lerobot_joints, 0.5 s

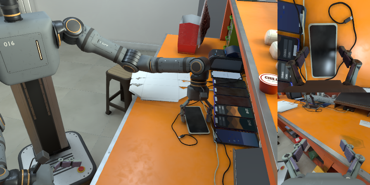R joints 41 -6 61 62 -85 105, 639 44 51, 12 92 -37, 99 -13 0, 100. L joints 43 46 55 48 -95 -51, 576 545 12, 26 -16 -95, -49 -87 1, 93. Torso joints 538. Camera 1100 -25 650, -72 41 -56, 50 87 0
{"right_j1.pos": 41.3, "right_j2.pos": -5.9, "right_j3.pos": 60.9, "right_j4.pos": 62.0, "right_j5.pos": -85.1, "right_j6.pos": 105.2, "right_grip.pos": 94, "left_j1.pos": 42.7, "left_j2.pos": 46.1, "left_j3.pos": 55.4, "left_j4.pos": 48.5, "left_j5.pos": -95.1, "left_j6.pos": -51.4, "left_grip.pos": 88, "t1.pos": 538.3}

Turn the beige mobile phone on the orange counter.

{"right_j1.pos": 41.3, "right_j2.pos": -5.9, "right_j3.pos": 60.9, "right_j4.pos": 62.0, "right_j5.pos": -85.1, "right_j6.pos": 105.1, "right_grip.pos": 94, "left_j1.pos": 43.1, "left_j2.pos": 46.0, "left_j3.pos": 55.1, "left_j4.pos": 48.3, "left_j5.pos": -95.3, "left_j6.pos": -51.5, "left_grip.pos": 49, "t1.pos": 538.3}
